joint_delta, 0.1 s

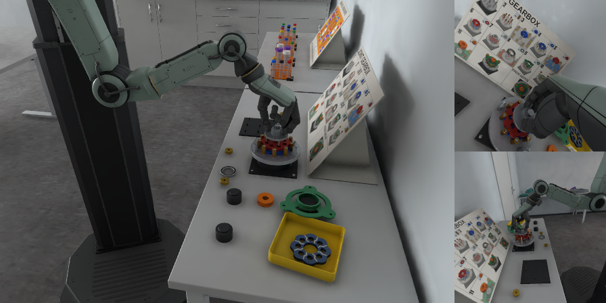R joints -73 8 107 -6 -79 9, 244 515 125, 0 -1 -100, 46 89 -1, 23, tips 20 35 148, 31 76 150, 8 77 150, -14 51 67. Torso joints 730. Base. Camera 1046 167 603, -81 20 -54, 25 97 -2

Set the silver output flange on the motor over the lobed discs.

R501499493499507501485t502517495i499492497m499490496r500500500 B500500500
